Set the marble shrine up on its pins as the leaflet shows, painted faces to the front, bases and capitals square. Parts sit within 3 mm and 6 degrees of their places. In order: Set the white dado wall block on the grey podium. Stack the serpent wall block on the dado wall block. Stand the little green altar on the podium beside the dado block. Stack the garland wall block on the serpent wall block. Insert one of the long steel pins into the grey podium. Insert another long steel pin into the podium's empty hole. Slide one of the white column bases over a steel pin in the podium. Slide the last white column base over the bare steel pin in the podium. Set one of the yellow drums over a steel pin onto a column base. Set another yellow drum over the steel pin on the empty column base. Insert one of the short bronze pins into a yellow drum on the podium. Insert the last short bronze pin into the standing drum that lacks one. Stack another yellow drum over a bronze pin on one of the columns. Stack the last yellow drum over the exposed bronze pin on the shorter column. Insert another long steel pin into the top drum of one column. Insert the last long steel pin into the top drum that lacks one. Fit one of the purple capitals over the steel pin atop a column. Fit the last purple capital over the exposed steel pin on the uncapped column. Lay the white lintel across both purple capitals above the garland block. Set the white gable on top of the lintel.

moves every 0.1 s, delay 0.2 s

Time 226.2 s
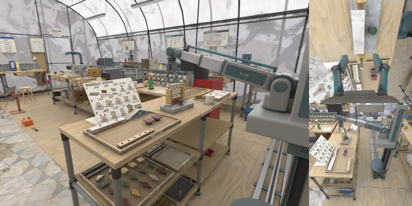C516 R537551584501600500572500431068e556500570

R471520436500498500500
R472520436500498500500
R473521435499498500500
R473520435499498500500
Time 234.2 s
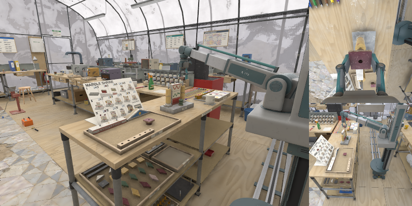C516 R566547612500600500570500429053e580497593

R500508500
R500508500
R500508500
R500507500
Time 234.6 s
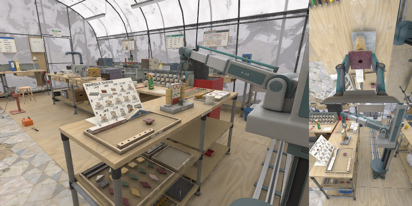C516 R566549612500600500570500429053e580499593

R500507500
R500507500
R500507499
R500507499
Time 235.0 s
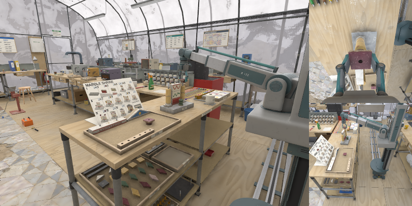C516 R566552612500600500570500429053e580501593

R500507500
R500507500
R500508500
R500508500
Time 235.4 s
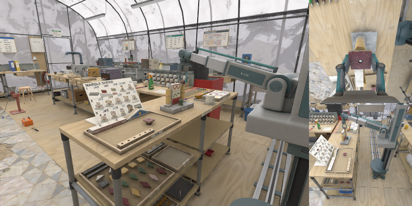C516 R566554612500600500570500429053e580503592

R500508500
R500507500
R500506500
R500505500
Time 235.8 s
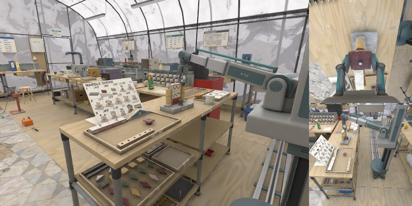C516 R565557612500600500570500429053e580505592

R500504500500500501511
hold
hold
hold
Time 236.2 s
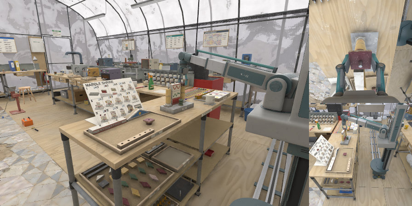C516 R565559612500600500570500429054e580507592

hold
hold
R500492500
R499483499
R496473497
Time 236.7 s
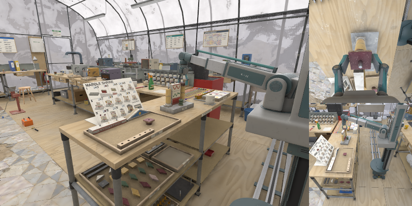C516 R565559612499600500570500429064e580507592

R491468494
R478474485
R464483476500499499504
R452496466
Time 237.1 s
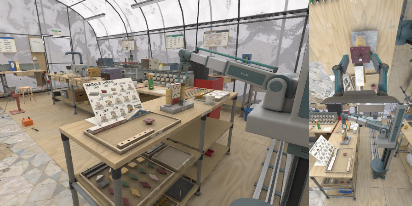C516 R565552611499600500570500429064e579501592

R446507459
R446514453500499500500
R449518448500498501500
R453519443
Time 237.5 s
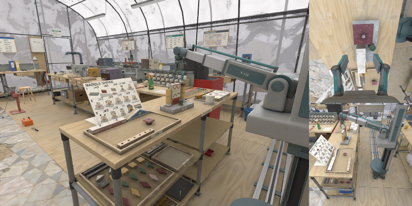C516 R552549602500600500571500429068e567498584

R456519440500498501500
R459519438500498500500
R462519436
R464519435499498500500
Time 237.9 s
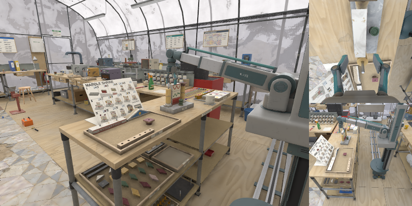C516 R534556583500600500572500431068e552505564

R465519434
R466519434500498501500
R467519433500498501500
R468519433500498500500
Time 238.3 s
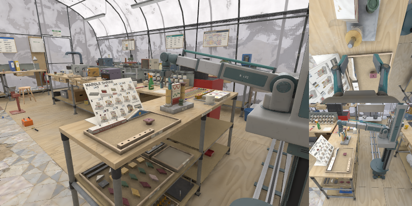C516 R524561564500600500573500432068e545509551

R469519433499498500500
R468519433
R469520433499498500500
R469520432
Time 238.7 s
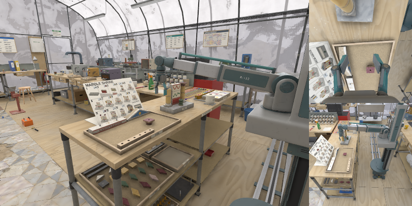C516 R514567543500600501575500434068e536514532

R469521433500498500500
R470524435
R471529439
R477532449
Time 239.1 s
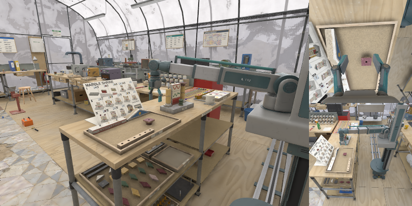C516 R503574519501600500576500435068e525521509

R483534462
R490530478
R495525489
R498519496
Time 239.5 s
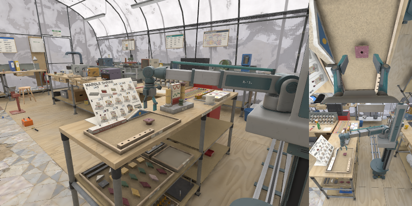C516 R496583504501600501576500436068e521528499

R499514499
hold
R500504500
hold
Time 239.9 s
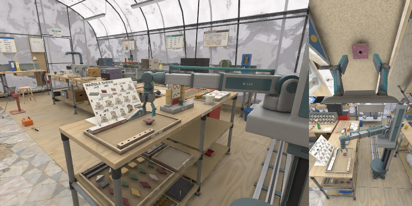C516 R495590502500600500576500435068e519534497

hold
R500506500
R500512500
R500522500
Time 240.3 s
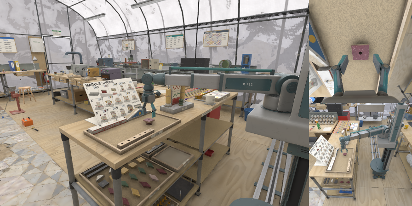C516 R495591502500600500576500436068e520535497

R500527500
R500526500
R500521500
R500512500
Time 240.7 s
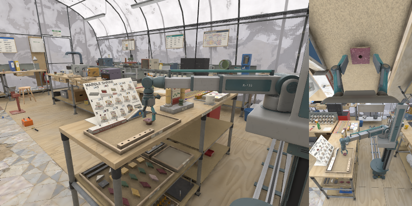C516 R495598502500600500576500436068e519539497

hold
hold
R500501500500499500475
R500500500
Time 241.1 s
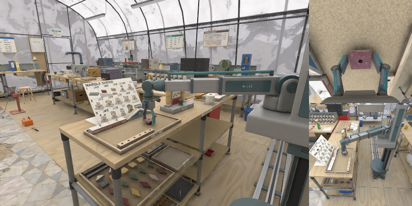C516 R495602502500600500576500436068e519544497

hold
hold
hold
hold
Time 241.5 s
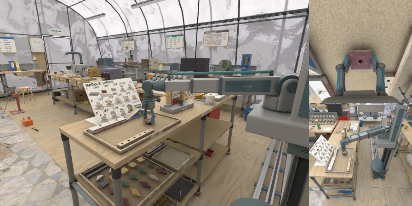C516 R495602502500600500577500436053e519544497

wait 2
R500493500
R501486502
R506477511
R511471522500501501500
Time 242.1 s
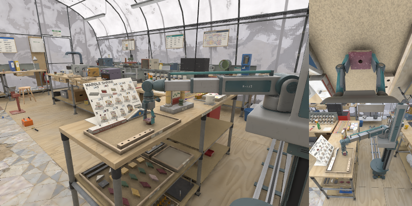C516 R495601502500600500577500436053e519544497

R517464535
R521459543500502500500
R524457549
R525457552500502499500
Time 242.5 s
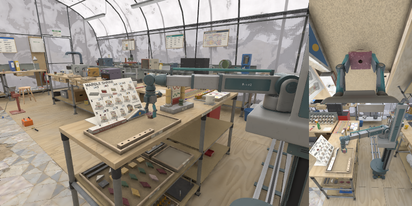C516 R499592509500600500577500436053e522537501

R526458554500502500500
R526458554500503500500
R527458554
R526458554500502500500
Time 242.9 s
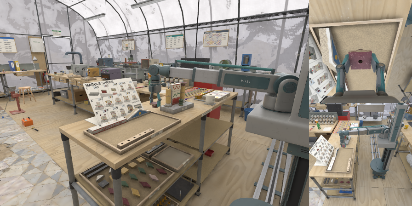C516 R507577528500600500575500434053e531522519

R526458554501502500500
R526458554501503500500
R527459554
R527458554500502499500
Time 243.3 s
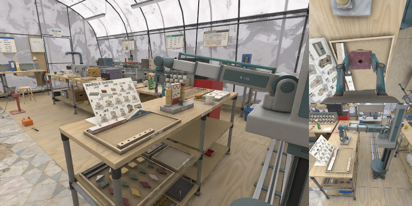C516 R514565543500600500573500432053e536514530

R526459554500502499500
R526459554500502499500
R526462553500502500500
R525466551
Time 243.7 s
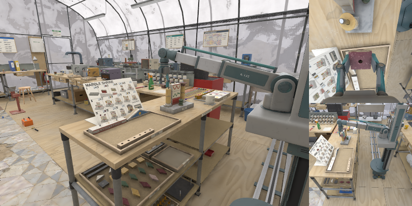C516 R523552560500600500572500430053e542502545

R521475542
R515486532
R509498519
R504506510
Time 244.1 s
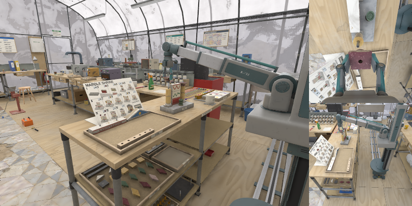C516 R530541576500600499571500429053e549492562

R502510504
R501510501
R500507500
R500504500
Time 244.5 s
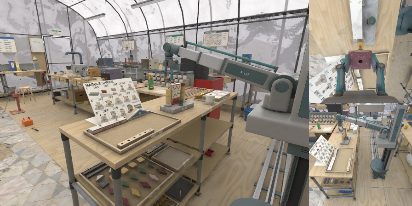C516 R531543579500600500571500429053e550493564

hold
hold
hold
hold
R500502500
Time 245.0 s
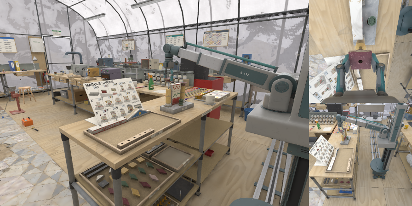C516 R531545579500600500571500429053e550495564

R500504500
R500506500
R500507500
R500507500
R500507500
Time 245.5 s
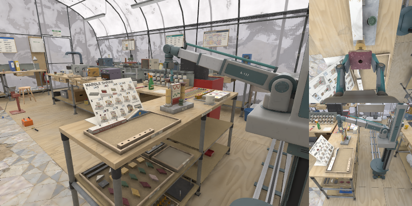C516 R531546579500600500571500429053e550496564

R500507500
R501508500
R501508500
R501508500
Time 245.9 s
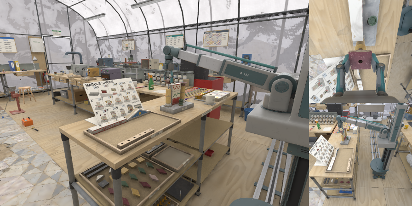C516 R531549579500600500571500429053e550498564

R500507500
R500507500
R500507500
R500507500
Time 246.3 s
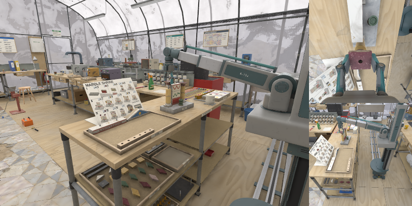C516 R532551579500600500571500429053e551500564

R500507500
R500507500
R500507500
R500507500
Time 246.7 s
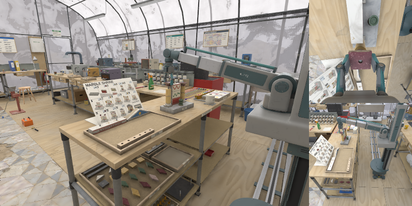C516 R532554579500600500571500429053e551502564

R500508500
R500508500
R500508499
R500507499
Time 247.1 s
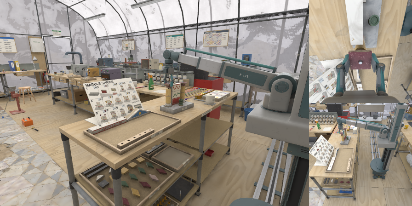C516 R532557579500600500571500429053e551505564

R500506500
R500505500500500500511
hold
hold
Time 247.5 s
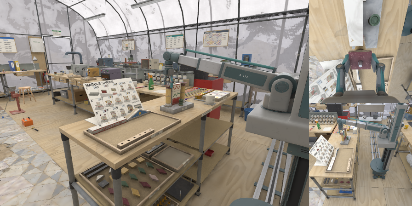C516 R532559579500600500571500429053e551506564

hold
hold
hold
hold
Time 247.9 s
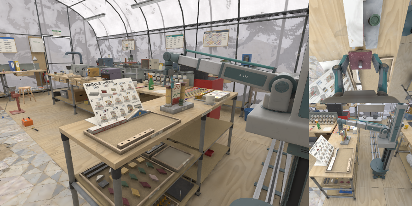C516 R532559579500600500571500429064e551507564

hold
R500492500
R500483500
R497475497
R492473492
R480479481
R467488470500500500492
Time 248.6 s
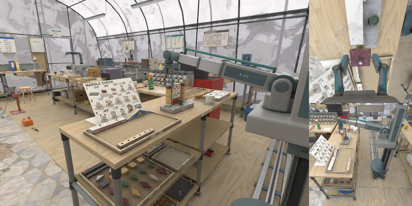C516 R531555579500600500571500429064e551504564

R456499460
R450507455500499500500
R447514452
R446518451500498500500
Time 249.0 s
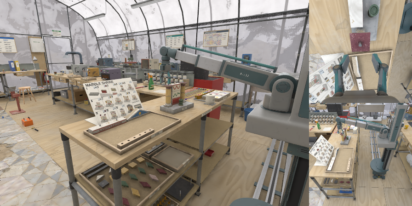C516 R523550571500600500571500429059e543499557

R446520451500498500500
R446521451
R447521451500498500500
R447521451
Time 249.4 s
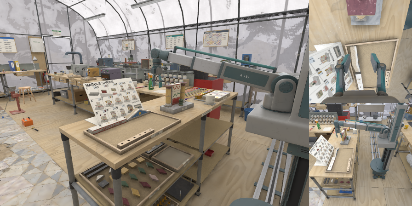C516 R506555556500600500572500430056e528503544

R447522452500498501500
R446522452
R446521452499498501500
R446521451
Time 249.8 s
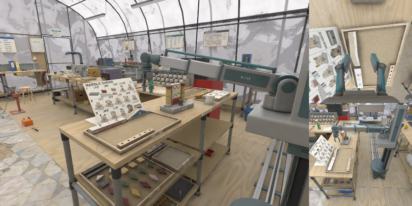C516 R490562540501600501573500432056e512509530

R447522451499498500500
R447522451500498500500
R447522451
R447522451500498500500
